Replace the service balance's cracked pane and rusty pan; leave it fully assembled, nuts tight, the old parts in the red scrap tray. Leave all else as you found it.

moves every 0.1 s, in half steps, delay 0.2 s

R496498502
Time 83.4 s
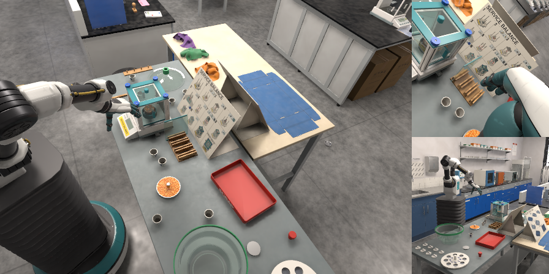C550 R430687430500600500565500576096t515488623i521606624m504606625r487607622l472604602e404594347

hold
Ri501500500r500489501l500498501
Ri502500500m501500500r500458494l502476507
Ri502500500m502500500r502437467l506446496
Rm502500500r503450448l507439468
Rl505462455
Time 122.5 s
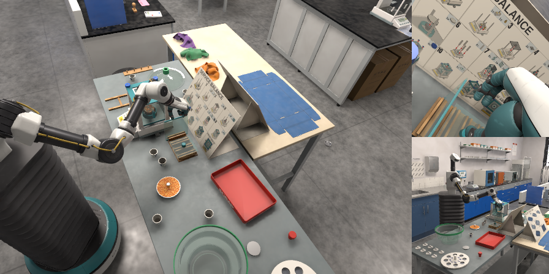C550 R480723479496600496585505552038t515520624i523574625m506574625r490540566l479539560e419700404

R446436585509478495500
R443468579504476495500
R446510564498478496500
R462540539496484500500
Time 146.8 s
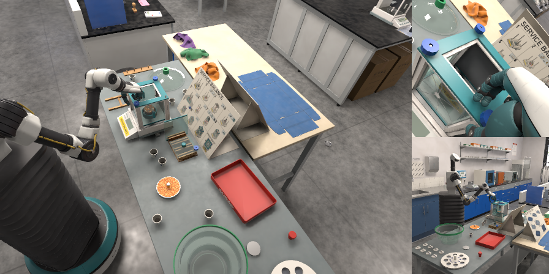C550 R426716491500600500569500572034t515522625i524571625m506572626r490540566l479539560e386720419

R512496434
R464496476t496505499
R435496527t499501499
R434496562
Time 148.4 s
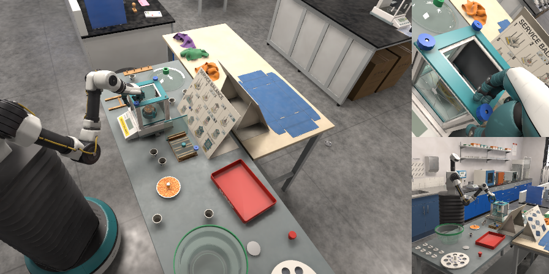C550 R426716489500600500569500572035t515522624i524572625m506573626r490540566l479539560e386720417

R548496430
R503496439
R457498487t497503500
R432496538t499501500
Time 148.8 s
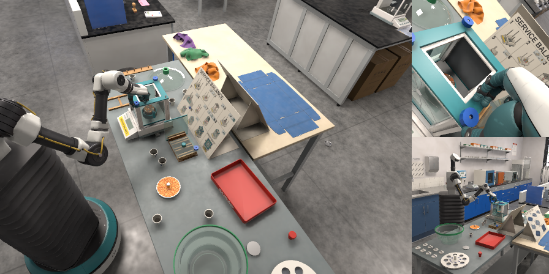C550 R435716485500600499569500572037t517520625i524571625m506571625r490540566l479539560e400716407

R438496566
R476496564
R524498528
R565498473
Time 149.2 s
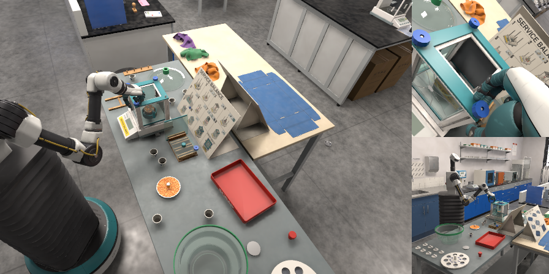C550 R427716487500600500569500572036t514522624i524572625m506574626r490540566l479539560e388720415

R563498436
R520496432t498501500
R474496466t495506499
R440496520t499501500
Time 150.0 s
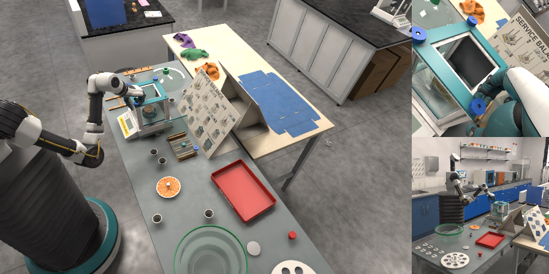C550 R428715486500600500569500572036t514522624i524573626m506574626r490540566l479539560e390720413

R571498447
R539496430
R493496447
R449496499t497503500
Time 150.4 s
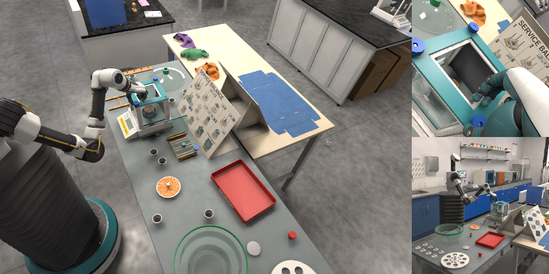C550 R433716488500600499569501573039t522518625i524571625m506571625r490540566l479539560e397717411

R428496544t499501500
R444496556
R482498537
R518496504
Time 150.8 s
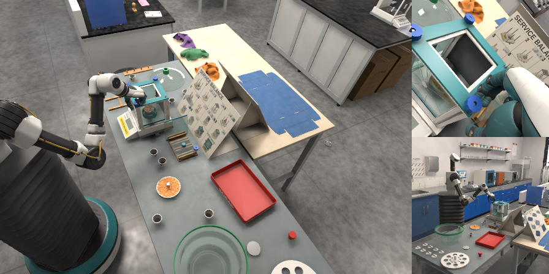C550 R429715484500600500569500572035t515523624i524575626m506572626r490540566l479539560e392720411

R533496482
R524496478
hold
hold
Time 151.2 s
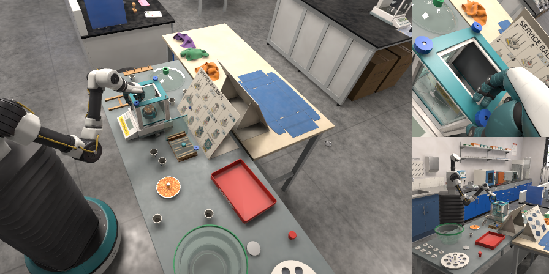C550 R429715488500600499569500572033t515523624i524571625m506571625r490540566l479539560e392719414

hold
hold
R483500514
R473500529
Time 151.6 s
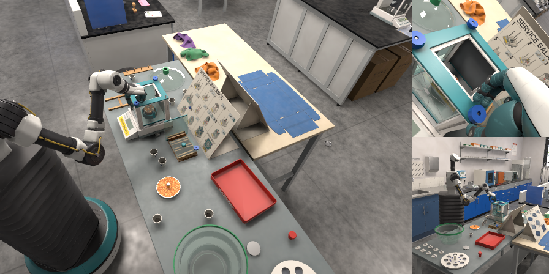C550 R430715487500600500569500573033t515523624i524571625m506571625r490540566l479539560e393719412

R480500534
R503498521502500499500
R540496482
R561496446
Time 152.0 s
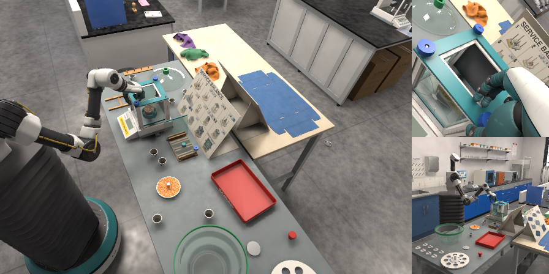C550 R427716491500600500569500573033t515523624i524571625m506571625r490540566l479539560e387720419

R536496432
R493496447
R452498497
R430496543
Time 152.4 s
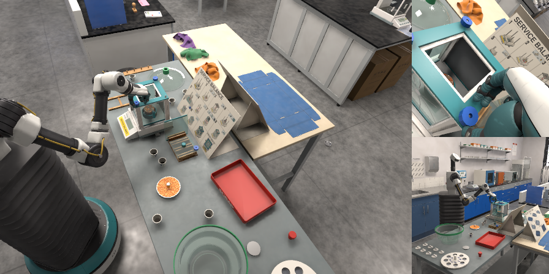C550 R435716485500600500569500572036t517520625i524571625m506571625r490540566l479539560e401716405

R447496566
R485496559
R535498517
R571498463
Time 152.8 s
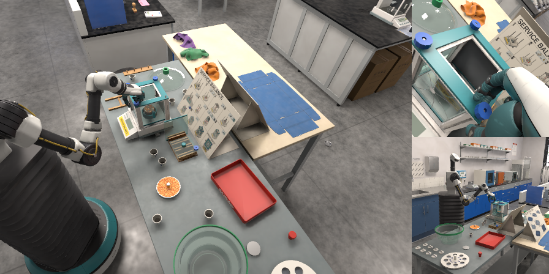C550 R426716488500600501569499572035t515522624i524572625m506573626r490540566l479539560e387721415

R556496432
R512494434
R464496476t495505499
R433496528t499501500
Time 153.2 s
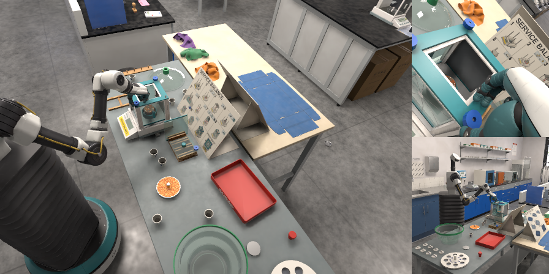C550 R435716486500600500569500572038t519518625i524571625m506571625r490540566l479539560e400716407

R434496562
R468496566498498501500t501500500
R514498538
R559498483
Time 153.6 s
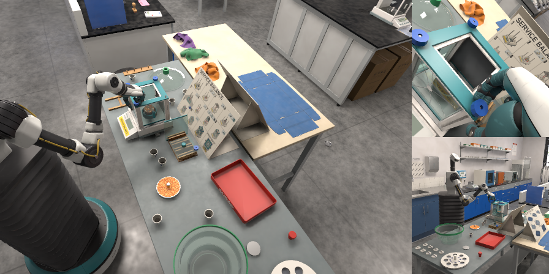C550 R427715487500600501569499572036t514522624i524572625m506574626r490540566l479539560e389720414

R568498442
R530496431
R485496456
R443496509t498502500
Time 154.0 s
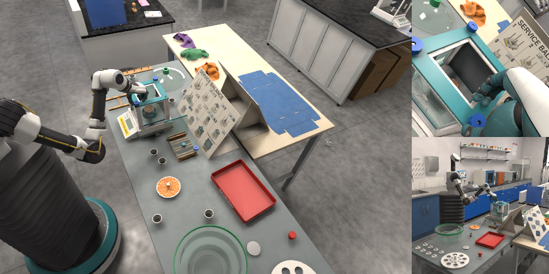C550 R434716488500600500569500573039t521517625i524571625m506571625r490540566l479539560e398717410

R428496551
R452496566
R494498556
R545498507
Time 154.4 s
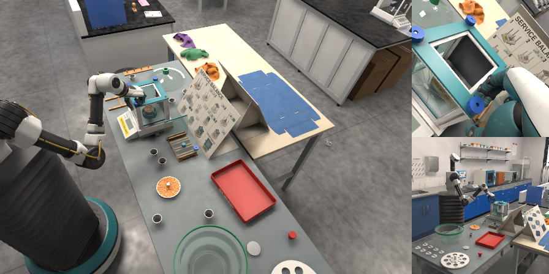C550 R427715487500600501569500572036t515522625i524572625m506574626r490540566l479539560e387720416

R572498453
R548496430
R503494439t494504499
R455496488t497503499
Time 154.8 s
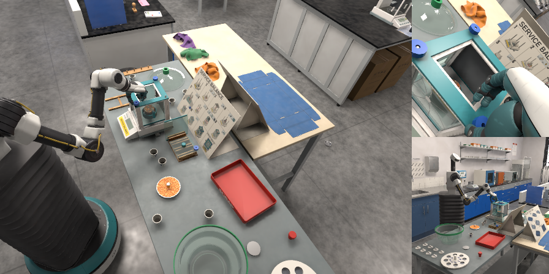C550 R432716489499600500569500573038t521519625i524571625m506571625r490540566l479539560e396717412

R431496536t500501500
R440496565
R476496564
R524498528
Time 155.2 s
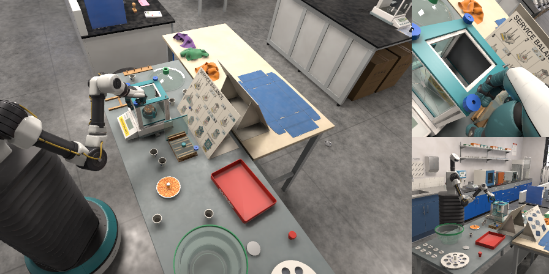C550 R430715484500600501569499572036t515522624i523575626m506571625r490540566l479539560e394719409

R565498473
R563498436
R520496432
R474496466t493506499
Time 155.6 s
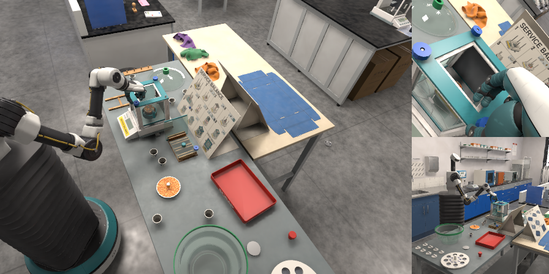C550 R431715490500600500569500573035t518522625i524571625m506571625r490540566l479539560e394718414

R438496520t498502500
R429494558
R459496566t501500500
R505498545
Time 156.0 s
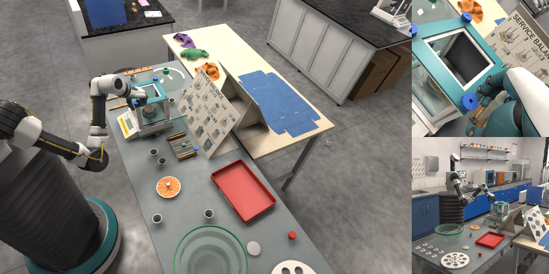C550 R431715482500600501569499572035t514523624i523573626m506571625r490540566l479539560e396718407

R554498495
R571498447
R539496430
R493496449t495506499
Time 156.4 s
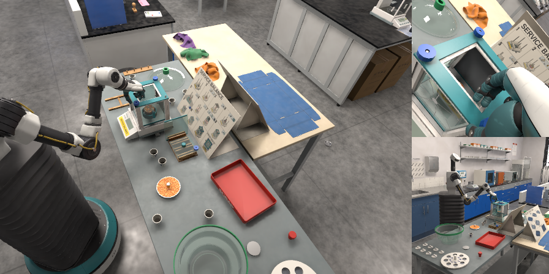C550 R429715492500600500569500573034t515523625i524571625m506571625r490540566l479539560e391718417

R447496500
R427496545
R446496555
R485498536
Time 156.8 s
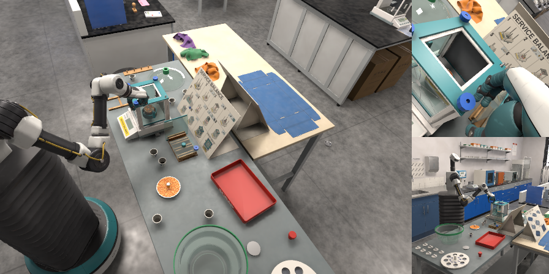C550 R432715482500600501569500573034t515522624i524572625m506571625r490540566l479539560e398718405

R522496502
R532496480
R522496478
R506496490
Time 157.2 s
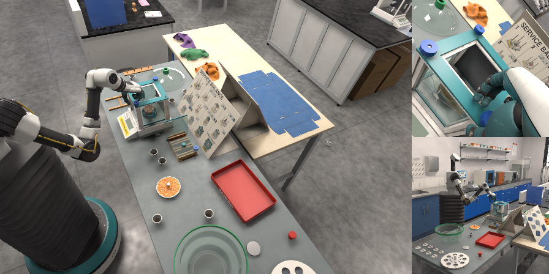C550 R427715490500600500569500573034t515523624i524571625m506571625r490540566l479539560e389719415

R496496500
hold
hold
hold
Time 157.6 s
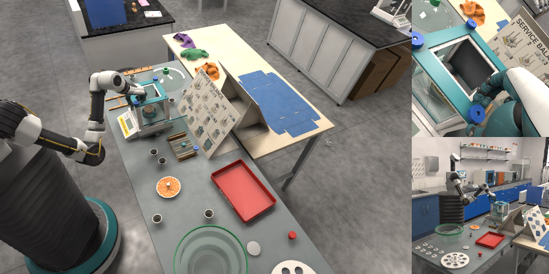C550 R431715486500600500569500573034t515523624i524571625m506571625r490540566l479539560e394718412

hold
R501498497
R501498497
R499498498
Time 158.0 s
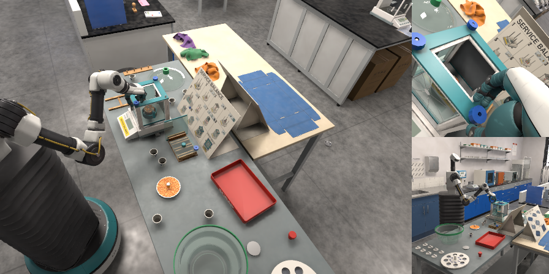C550 R430715487500600500569500573034t515523624i524571625m506571625r490540566l479539560e394718411

hold
hold
R496494500
R493492499499500498500t500504500i500495500m500495500
hold
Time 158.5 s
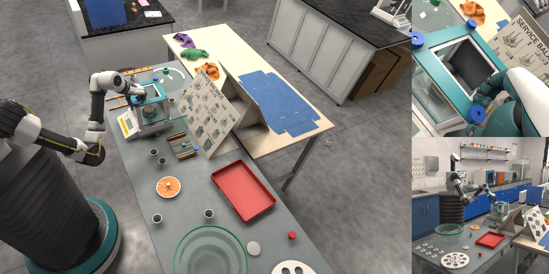C550 R431715486500600500569500573034t515523624i524571625m506571625r490540566l479539560e395718411

Rt500504500i500495500m500495500
Rt500504500i500495500m500495500
Rt500504500i500495500m500495500
Rt500504500i500495500m500494500
